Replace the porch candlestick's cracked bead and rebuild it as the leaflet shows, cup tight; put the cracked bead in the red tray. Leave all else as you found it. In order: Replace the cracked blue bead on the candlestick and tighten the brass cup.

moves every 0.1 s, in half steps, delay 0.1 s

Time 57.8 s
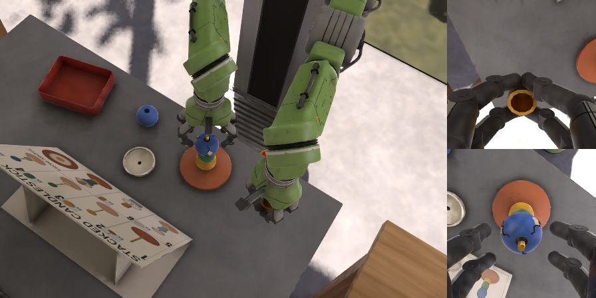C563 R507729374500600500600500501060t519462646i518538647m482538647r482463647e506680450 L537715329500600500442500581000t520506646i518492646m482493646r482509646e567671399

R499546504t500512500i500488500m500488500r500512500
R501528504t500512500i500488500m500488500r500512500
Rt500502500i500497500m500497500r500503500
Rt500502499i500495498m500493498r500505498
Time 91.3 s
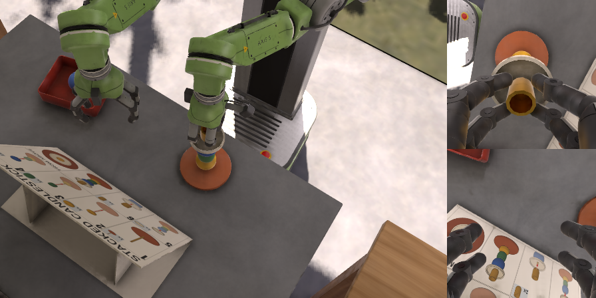C563 R454719383500600500600500501082t518451647i518549647m482549646r482451646e483676452 L507722373500600500479500402018t518517647i518483647m482483647r482517647e561676426

L500502502500390500500e498500498
L500502502500390500500e497496496
L502502502500392500500e497498496
L503502504500392500500e500502498
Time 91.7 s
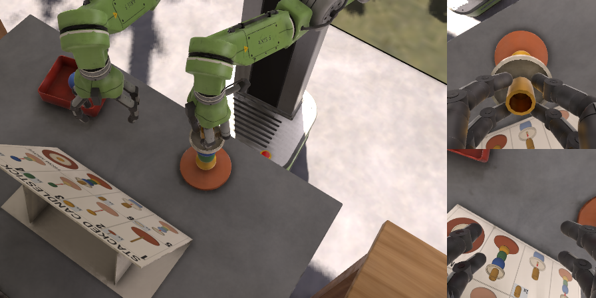C563 R454719383500600500600500501082t518451647i518549647m482549646r482451646e483676452 L507722373500600500555500417018t518517647i518483647m482483647r482517647e561676426

L501500504500390500500e497498496
L500500502500390500500e497498496
L500500502500392500500e497498496
L502502502500392500500e497498496
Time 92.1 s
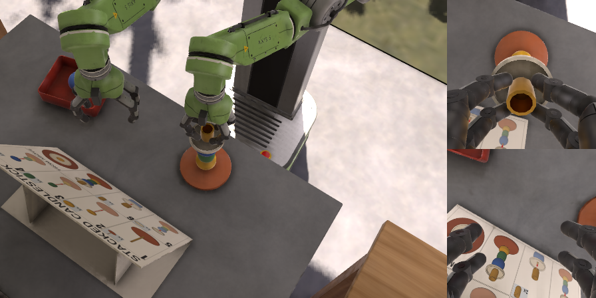C563 R454719383500600500600500501082t518451647i518549647m482549646r482451646e483676452 L507722374500600500598500481018t518517647i518483647m482483647r482517647e561676426

L502500502500390500500e497498496
L502502502500390500500e497498496
L500502502500392500500e498498498
L500500502500390500500t500497500i500503500m500503500r500497500e498498498
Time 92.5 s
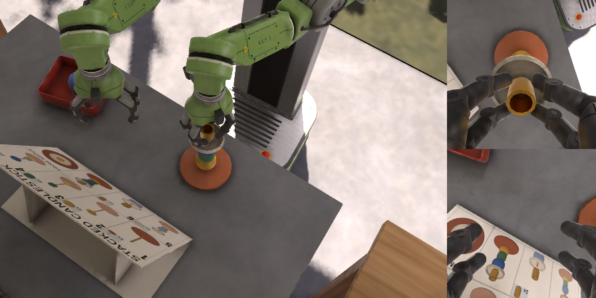C563 R454719383500600500600500501082t518451647i518549647m482549646r482451646e483676452 L507722374500600500582500557018t518517647i518483647m482483647r482517647e561676426

L502500502500390500500t500495500i500505500m500505500r500494500
L502500502498390500500t500495500m500505500
L500502502498392500500t500495500i500505500m500505500r500494500
L501502504500400500500t500499500i500505500m500505500r500494500
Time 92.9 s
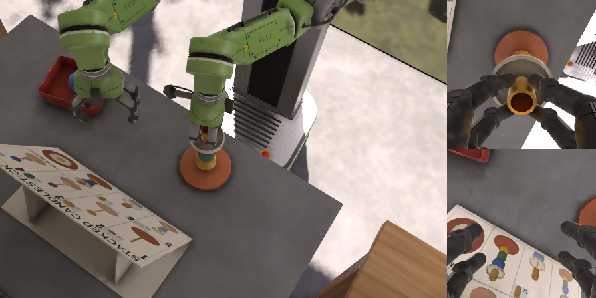C563 R454719383500600500600500501082t518451647i518549647m482549646r482451646e483676452 L507722374500600500516500599010t518513647i518487647m482487647r482512647e562674427

L502502502500434500500t500501500i500505500m500505500r500494500
Lt500498499i500501499m500502499r500496499
Lt500493497i500505497m500505497r500495497
Lt500489496i500510495m500509495r500490494
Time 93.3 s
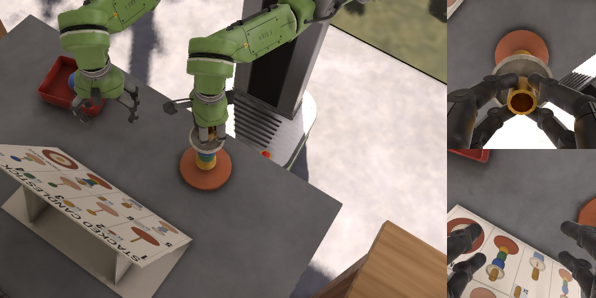C563 R454719383500600500600500501082t518451647i518549647m482549646r482451646e483676452 L507722374500600500477500597008t518513647i518489647m482490647r482509648e562671427

L500500502t500489496i500514494m500512495r500487494
Lm500512495r500487494
R502500502
Le494542493
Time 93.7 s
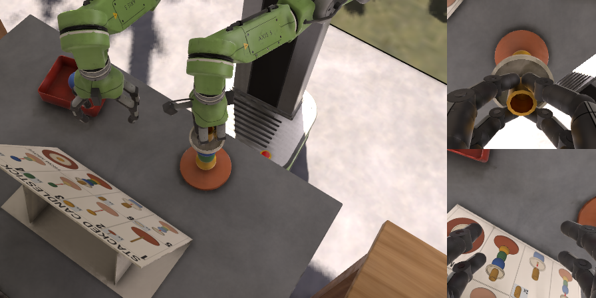C563 R454719383500600500600500501082t518451647i518549647m482549646r482451646e483676452 L507722374500600500477500597001t519507645i518491646m482493645r482507646e562671427

Lm500509496
L501496504
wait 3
L500498502500544500500
L500498502500588500500
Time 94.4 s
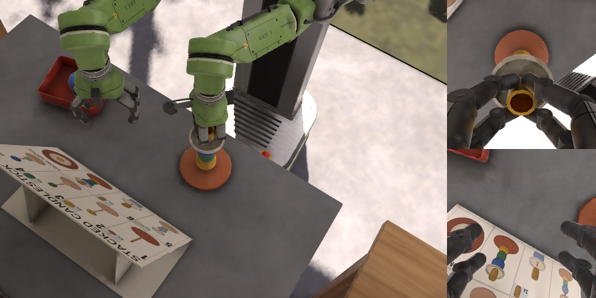C563 R454719383500600500600500501082t518451647i518549647m482549646r482451646e483676452 L507722374500600500477500597000t519507645i518490646m482493645r482507646e562671427

L500498502500608502500
L501498504500610502500
L501498504500610500500
L501498504500608500500
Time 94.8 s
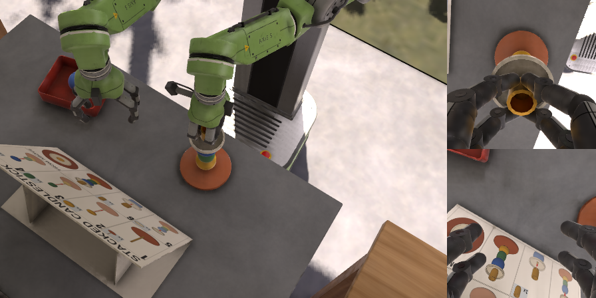C563 R454719383500600500600500501082t518451647i518549647m482549646r482451646e483676452 L507722374500600500546500589000t520507645i518490646m482494645r482506646e562674427

L501498504500608500500
L501498504500608500500
L501498504500610500500
L501498504500610500500
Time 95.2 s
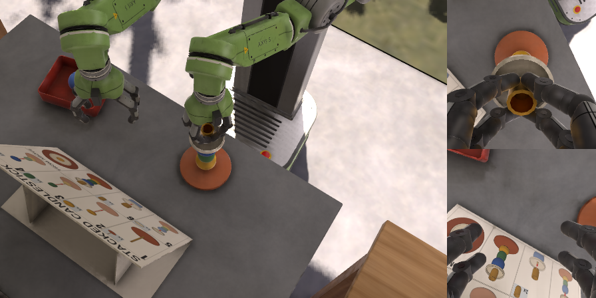C563 R454719383500600500600500501082t518451647i518549647m482549646r482451646e483676452 L507722374500600500596500529000t520507645i518490646m482494645r482506645e561678426

L501498504500610500500
L502498502500608500500e495504495
L502498502500608500500e497496495
L503498504500608500500e497494496
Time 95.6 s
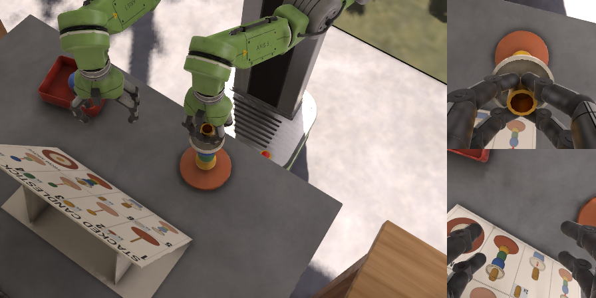C563 R454719383500600500600500501082t518451647i518549647m482549646r482451646e483676452 L507722374500600500587500451000t520507645i518490646m482494645r482506645e560681426

L503498504500610500500e497494496
L503498504500610500500e497494496
L502498502500608500500e497496496
L502498502498610500500e497496496
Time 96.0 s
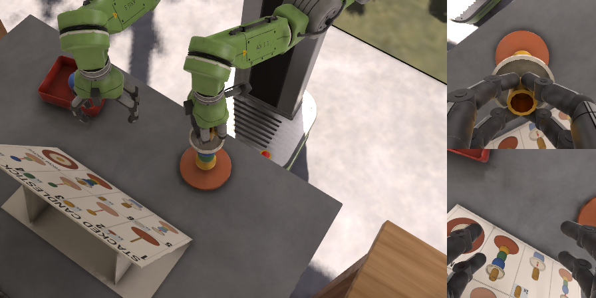C563 R454719383500600500600500501082t518451647i518549647m482549646r482451646e483676452 L507722374500600501526501403000t520507645i518490646m482495645r482506645e560681426

L502498502498610500500e499496496
L502498502500610500500e497496496
L502498502500608500500e497496495
L502498502500608500500e497498496
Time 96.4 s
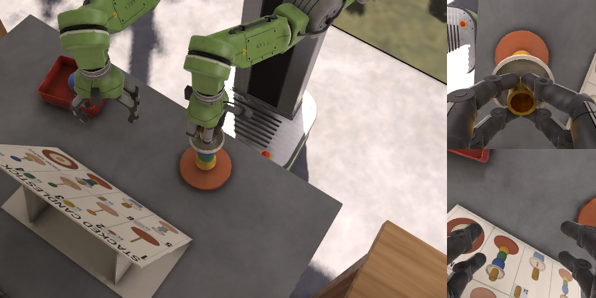C563 R454719383500600500600500501082t518451647i518549647m482549646r482451646e483676452 L507722374500600500449500414000t520507645i518490646m482495645r482505645e560681426

L502498502500610500500
L502498502500610500500
L502498502500608502500
L502498502500602502500r500490495
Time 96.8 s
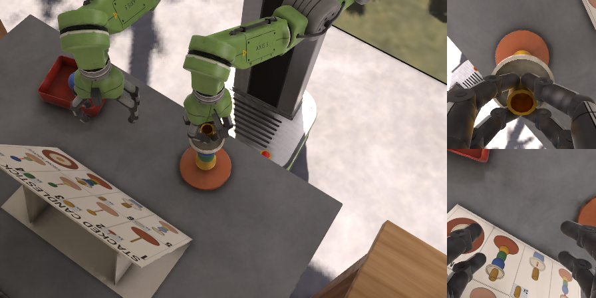C563 R454719383500600500600500501082t518451647i518549647m482549646r482451646e483676452 L507722374501600500403501477000t520507645i518490646m482495645r482505645e560683425

L500498502500566500500t499498498i500508496m500503498r500495497
Lt499505500i500499499m500495500r500504500
Lt499510501i500493500m500489501r500511501
Lt499510502i500493501m500489502r500512502
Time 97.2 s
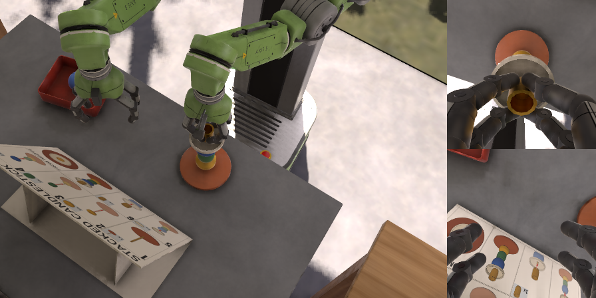C563 R454719383500600500600500501082t518451647i518549647m482549646r482451646e483676452 L507722374500600500403500525002t520508645i518490646m482493645r482506645e559685425

Lt499508501i500493501m500490502r500511501
L502502502500500500500t499503500i500497500m500495501r500505500
Lt499500500i500499500m500499500r500501500
L502502502500492500500t500499500r500499500
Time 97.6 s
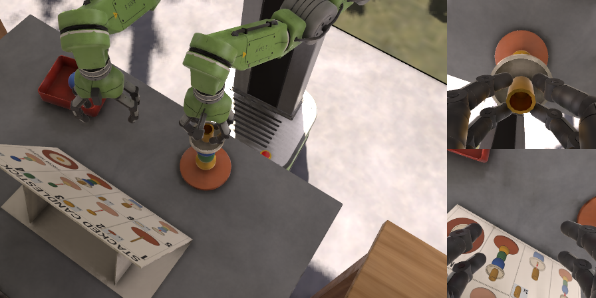C563 R454719383500600500600500501082t518451647i518549647m482549646r482451646e483676452 L507721374500600500403500525020t518518647i518482647m482482647r482518647e559685425

L502502502500454500500
L502502502500414500500
L501502504500396500500
L500500502500390500500
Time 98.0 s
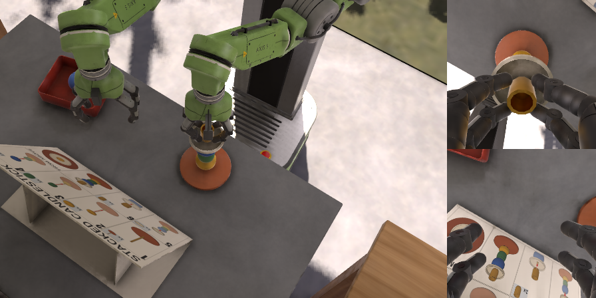C563 R454719383500600500600500501082t518451647i518549647m482549646r482451646e483676452 L507722374500600500400500494019t518517647i518482647m482482646r482517647e560683425

L500502502500390500500
L502502502500392500500
L502502502500390500500
L502500502498390500500e500486500
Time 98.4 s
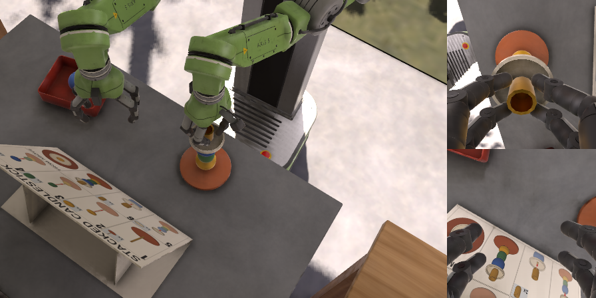C563 R454719383500600500600500501082t518451647i518549647m482549646r482451646e483676452 L507722374500600500435500424019t518517647i518483647m482482646r482517647e561678426

L500500502500390500500e497496496
L500500502500390500500e497498496
L502500502500390500500e497496496
L502502502500392500500e497498496
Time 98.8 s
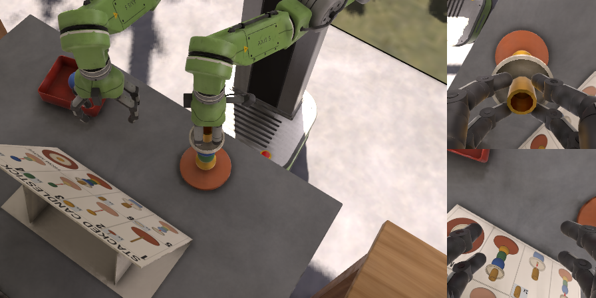C563 R454719383500600500600500501082t518451647i518549647m482549646r482451646e483676452 L507722374500600500510500401019t518517647i518483647m482482646r482517647e561677426

L502502502500390500500e497500496
L500500502500390500500e497498496
L500500502500390500500e497498496
L502502502500390500500e497498496
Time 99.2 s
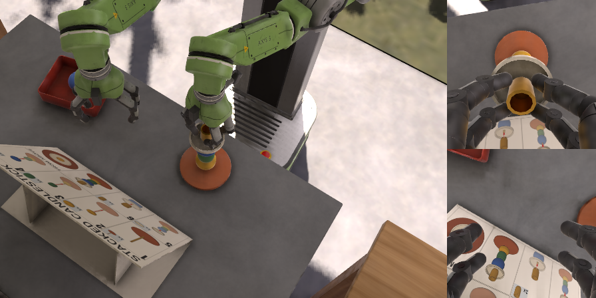C563 R454719383500600500600500501082t518451647i518549647m482549646r482451646e483676452 L507722374500600500579500438019t518517647i518483647m482482646r482517647e561677426

L502502502500390500500e497498496
L502500502500390500500e497496496
L500500502500390500500e497498496
L500502502500390500500e497498496
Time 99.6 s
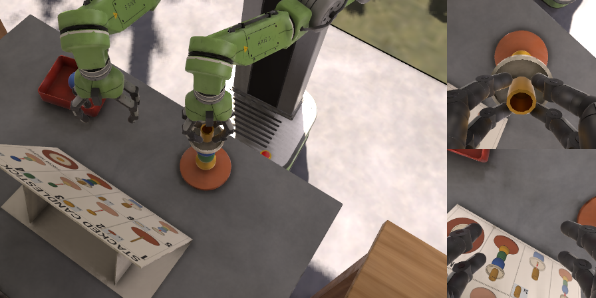C563 R454719383500600500600500501082t518451647i518549647m482549646r482451646e483676452 L507722374500600500599500514019t518517647i518483647m482482646r482517647e561677426

L502502502500390500500e497498496
L502500502500390500500t500497500i500503500m500502500r500497500e500498498
L502500502500390500500t500495500i500505500m500505500r500495500e500500498
L500500502498390500500t500495500e498500498
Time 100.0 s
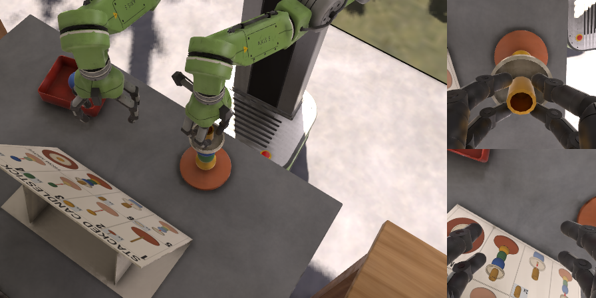C563 R454719383500600500600500501082t518451647i518549647m482549646r482451646e483676452 L507722374500600500558500581018t518517647i518483647m482483646r482517647e561676426

L500502502498390500500t500495500i500505500m500505500r500495500e500500498
L501502504500398500500t500499500i500505500m500505500r500495500e498500498
L502502502500436500500t500501500i500505500m500505500r500495500
L502500502500474500500i500505500m500500499r500495500
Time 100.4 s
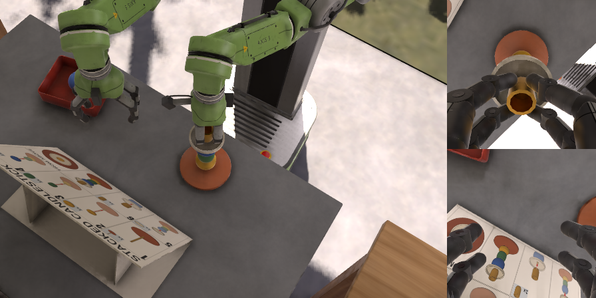C563 R454719383500600500600500501082t518451647i518549647m482549646r482451646e483676452 L507722374500600500484500599007t518512647i518488647m482488647r482511647e561677426

Li500506500m500499500r500500499
Lt500498500i500503499m500503499r500497499
Lt500495498i500508496m500509497r500492496
Lt500491497i500512494m500514495r500486495
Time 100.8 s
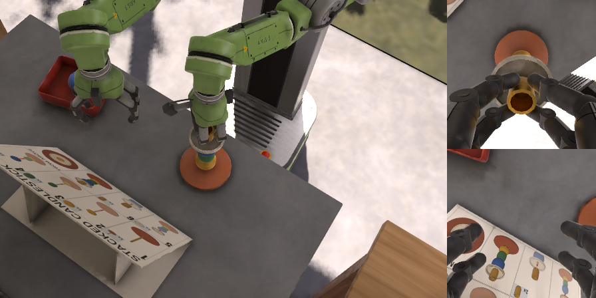C563 R454719383500600500600500501082t518451647i518549647m482549646r482451646e483676452 L507721374500600500473500596006t518513647i518491648m482488647r482511647e561676426

L502502502500508500500t500494497i500510495m500510496r500489495
L502500502500546500500t500494497i500510495m500510496r500489495
L500500502500586502500i500511495m500509496
L501500504500606502500t499494498i500512495m500510496r500489496
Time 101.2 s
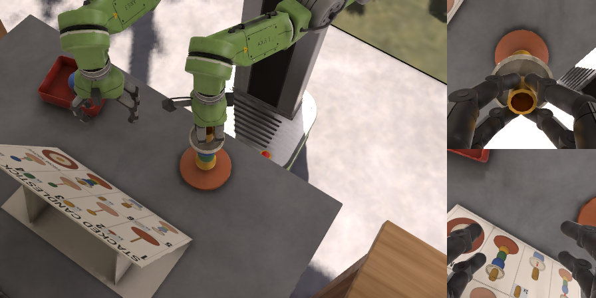C563 R454719383500600500600500501082t518451647i518549647m482549646r482451646e483676452 L507722373500600500495500600003t519510646i518491646m482493646r482507646e561677426

L501500504500610500500t499493497i500513494m500511495r500488495
L501500504500610500500i500514494
L501500504500610500500r500488494e497504495
L502500502500610500500e498496498
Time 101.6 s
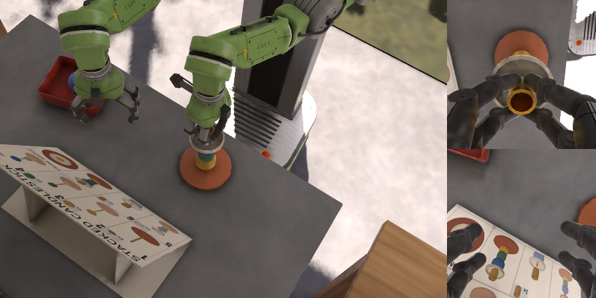C563 R454719383500600500600500501082t518451647i518549647m482549646r482451646e483676452 L507722374500600500568500573002t519509645i518492646m482493646r482507646e561681426

L503500504500610500500
L503500504500610500500e497498495
Re497498496 L502500502500610500500e498490498
L503500504500610500500
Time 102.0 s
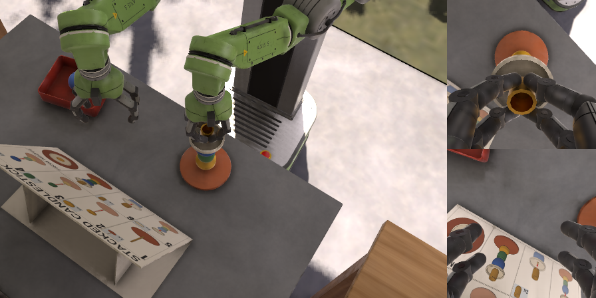C563 R453719383500600500600500501082t518451647i518549647m482549646r482451646e483676452 L507722374500600500600500501001t519509645i518492646m482493646r482506646e560681426

L503500504500608500500
L502500502500610500500
L502500502500610500500
L502500502500610500500
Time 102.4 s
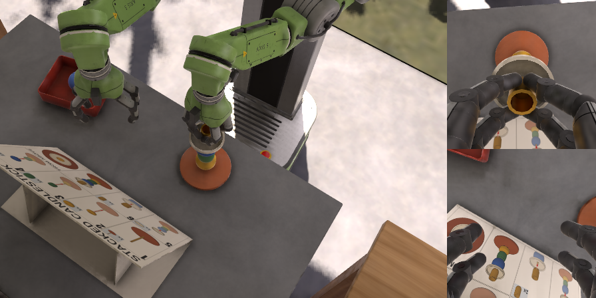C563 R454719383500600500600500501082t518451647i518549647m482549646r482451646e483676452 L507722374500600500571500429000t519509645i518492646m482493646r482507646e560683425

L502500502500610500500
L502500502500610500500
L502500502500610500500
L502500502500610500500
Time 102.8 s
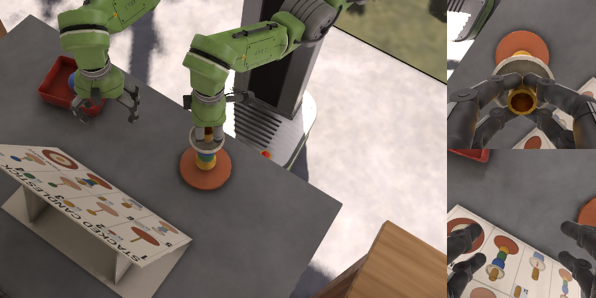C563 R454719383500600500600500501082t518451647i518549647m482549646r482451646e483676452 L507722374500600500498500400000t519509645i518493646m482493645r482507646e559686424

L502500502500610500500
L502500502500608500500
L502500502498610500500
L502500502500610502500
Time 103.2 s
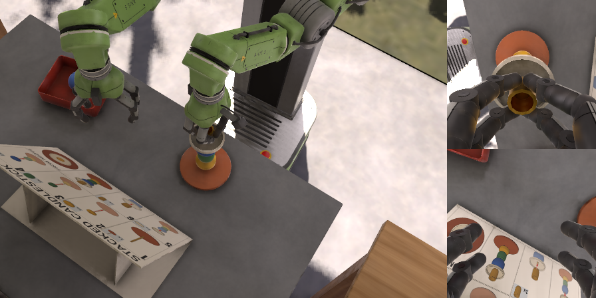C563 R454719383500600500600500501082t518451647i518549647m482549646r482451646e483676452 L507722374501600500427501432000t519509645i518493646m482493645r482507646e559687424

L502500502500610500500
L500500500500610500500
L500500502500604500500
L500500502500566502500t499497499i500507496m500506497r500493497
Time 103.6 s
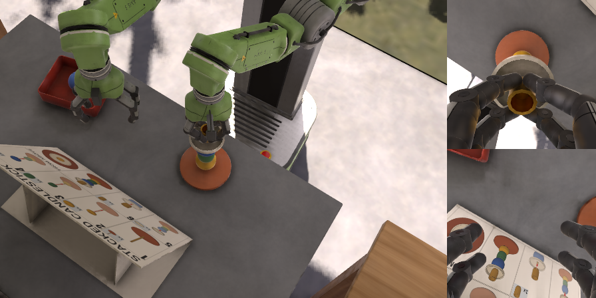C563 R454719383500600500600500501082t518451647i518549647m482549646r482451646e483676452 L507722374501600500400501506000t519508645i518493646m482493645r482507646e559688424

L500500502t499504501i500498499m500497500r500503500
Lt499508501i500491500m500491501r500509500
L500500502500500500500t499508501i500491500m500490501r500510500
Lt500507501i500491501m500490501r500510501
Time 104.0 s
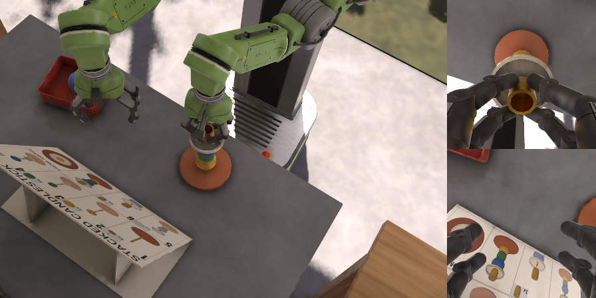C563 R454719383500600500600500501082t518451647i518549647m482549646r482451646e483676452 L507722374500600500403500525010t518514646i518488646m482488646r482511646e559688424

Lt500502501m500495501
Li500499500m500499500r500502500
L502502502500492500500t500499500r500499500
L502502502500456500500
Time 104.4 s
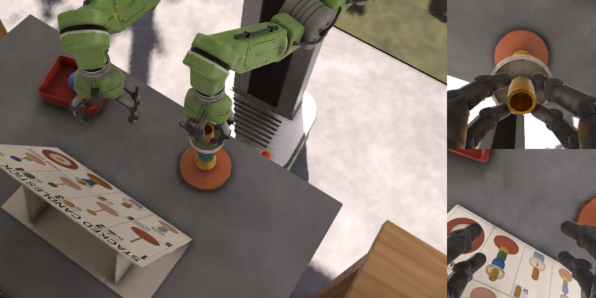C563 R454719383500600500600500501082t518451647i518549647m482549646r482451646e483676452 L507722374500600500403500525020t518517647i518482647m482482647r482518646e559688424

L502502502498414500500i500501500
L500500502500394500500
L501500504500390500500
L502500502500390500500
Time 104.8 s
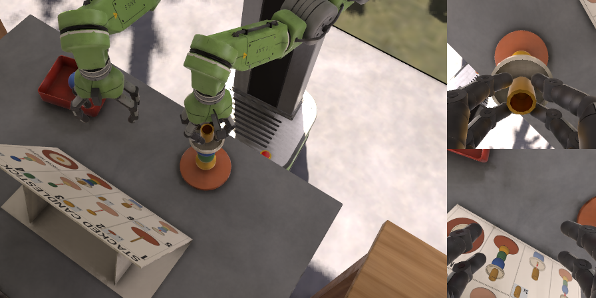C563 R454719383500600500600500501082t518451647i518549647m482549646r482451646e483676452 L507722374500600500406500465018t518517647i518483646m482482647r482517646e560685425

L502502502500390500500
L502502502500390500500
L500502502500390500500
L500500502500390500500
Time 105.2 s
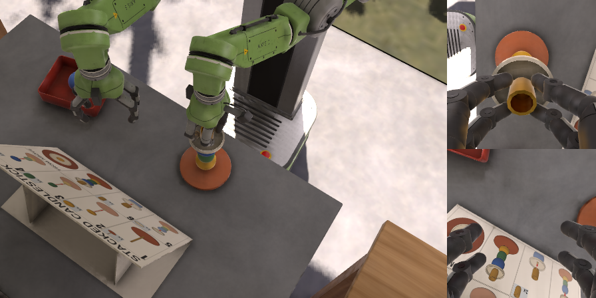C563 R454719383500600500600500501082t518451647i518549647m482549646r482451646e483676452 L507722374500600500461500408018t518517647i518483646m482483647r482517646e561680426

Re499500496 L500500502500390500500e500480500
L500500502500390500500e498492498
L502502502500390500500e497500496
L502502502500390500500e497502496
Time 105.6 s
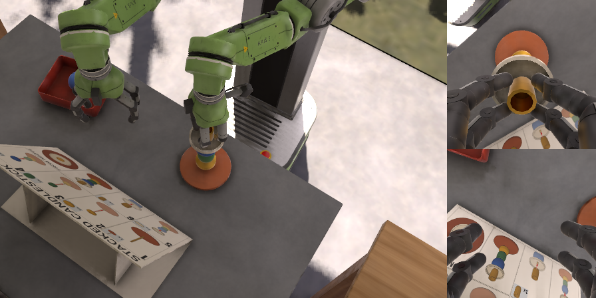C563 R454719383500600500600500501082t518451647i518549647m482549646r482451646e483677452 L507722374500600500540500408018t518517647i518483646m482483647r482517646e561677426

L502500502500390500500e497500495
L500500502500390500500
L500500502500390500500e497492496
L503502504500390500500e497500496
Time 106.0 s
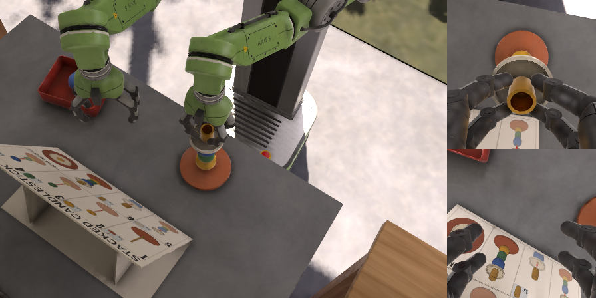C563 R454719383500600500600500501082t518451647i518549647m482549646r482451646e483677452 L507722374500600500594500466018t518517647i518483646m482483647r482517646e561676426

L500502502500390500500e497500496
L502500502500388500500e497498496
L502500502500390500500e497500496
L502502502500390500500e498498498
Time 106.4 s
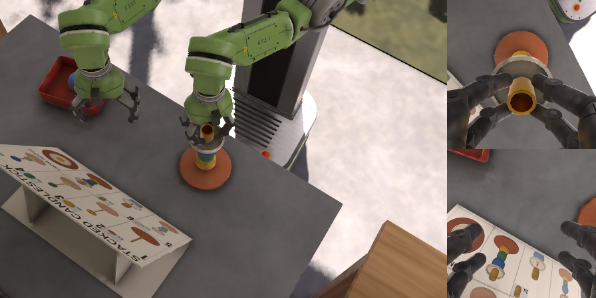C563 R454719383500600500600500501082t518451647i518549647m482549646r482451646e483677452 L507722374500600500589500545018t518517647i518483646m482483647r482517646e561677426

L500500502500390500500t500497500i500502500m500503500r500498500e498496498
L500500502500390500500t500495500i500505500m500505500r500496500e498498498
L500502502500390500500t500495500r500496500e498502498
L502502502498390500500t500495500i500505500m500505500r500495500e500498498
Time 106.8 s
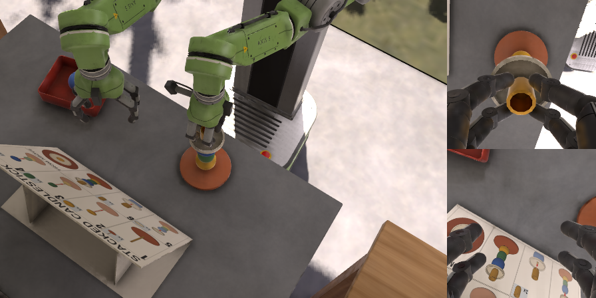C563 R454719383500600500600500501082t518451647i518549647m482549646r482451646e483677452 L507722374500600500530500595012t518514647i518485647m482485647r482515646e561677426

L502502502498396500500t500495500i500505500m500505500r500495500e500498498
L502500502500434500500t500499500i500505500m500505500r500495500
Li500505500m500501500r500501500
L500502502500496500500i500506500r500502500
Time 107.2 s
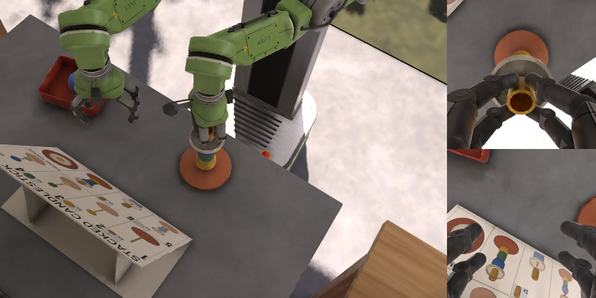C563 R454719383500600500600500501082t518451647i518549647m482549646r482451646e483677452 L507722374500600500471500596005t518511647i518490647m482489647r482510647e561676426

Lt500497499i500503499m500504499r500497499
Lt500493498i500506497m500509497r500491497
Lt500490496i500511494m500513494r500485494
Lt500490495i500513493m500515493r500485493
Lt500491496i500514494
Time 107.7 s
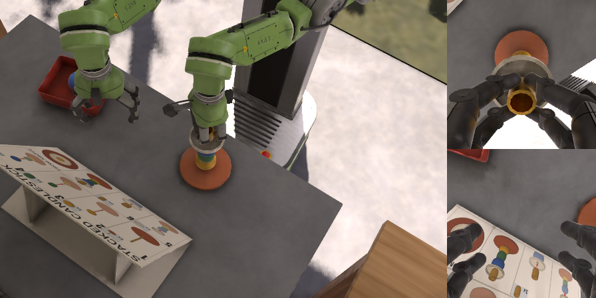C563 R454719383500600500600500501082t518451647i518549647m482549646r482451646e483677452 L507722374500600500471500596001t519509647i518492647m482491647r482509646e561676426

Lt499493497i500511495m500512495r500490496
Lt499495498i500509496m500510496r500492497
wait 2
L501502504500546500500
L501502504500590500500
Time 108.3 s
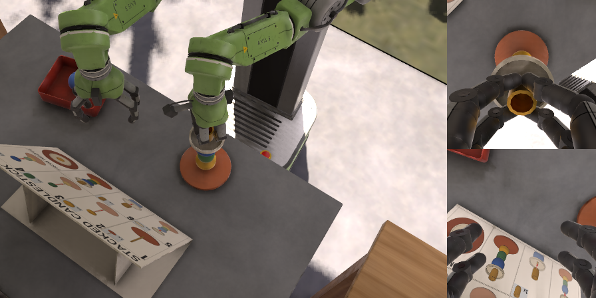C563 R454719383500600500600500501082t518451647i518549647m482549646r482451646e483677452 L507722374500600500474500597000t519507646i518493646m482491646r482508646e561676426

L503502504500608500500
L502502502500610502500t499494497i500511495m500512495r500489495
L500502502500610500500i500512494m500513494r500488495
L501502504500610500500t499493497i500513494m500513494r500487494
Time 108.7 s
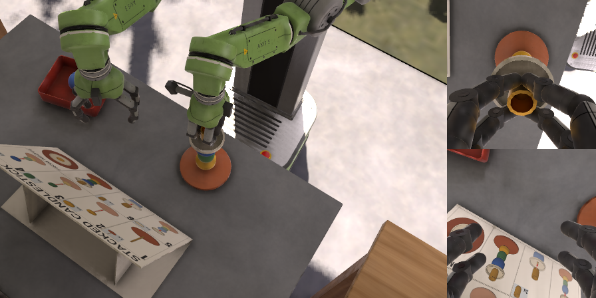C563 R454719383500600500600500501082t518451647i518549647m482549646r482451646e483677452 L507722374500600500550500587000t519506645i518493646m482492646r482508646e561680426

L503500504500612500500m500513494e497502495
L502500502500612500500e499494496
L502502502500610500500e497494495
L503502504500610500500e497498495
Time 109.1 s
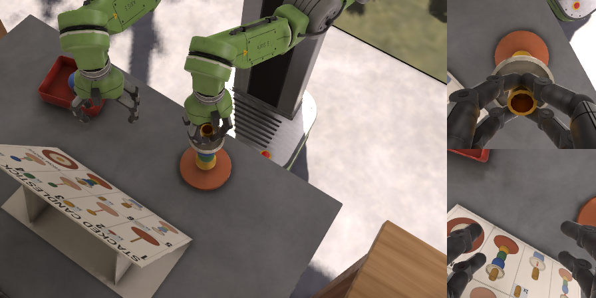C563 R454719383500600500600500501082t518451647i518549647m482549646r482451646e483677452 L507722374500600500597500523000t520506645i518493646m482492646r482508646e561681426

L502500502500610500500e497498495
L502502502500610500500e497496495
L502502502500610500500e497496495
L502500502500612500500e497494496
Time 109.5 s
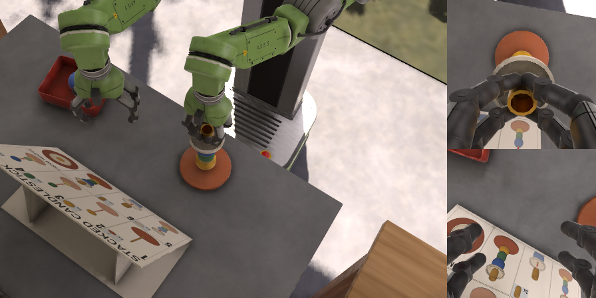C563 R454719383500600500600500501082t518451647i518549647m482549646r482451646e483677452 L507722374500600500584500446000t520506645i518493646m482492646r482508646e560681426

L502500502500612500500e497496496
L502502502500612500500e497496496
L502500502500610500500e497498495
L500500502500610500500e497498496
